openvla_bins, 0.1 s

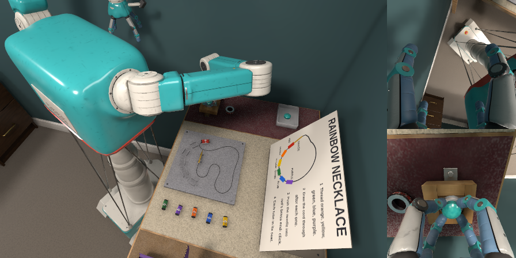R 75 -130 1110, 3 61 79, -47 -69 55, 27, tips 0 -20 123, 20 0 123, 0 20 123, -20 0 123. L -268 -382 937, 3 61 79, 77 49 -41, 126, tips 0 73 123, 73 0 123, 0 -73 123, -73 0 123. Base. Camera 841, -3 -61 -79

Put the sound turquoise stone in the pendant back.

128 127 128 129 128 127 60 128 127 128 130 128 128 128 130 128 126 128 128 128 128 128 128 128 128 255 128 128 128 128 128 128 128 128 128 128 128 128 128 128 128
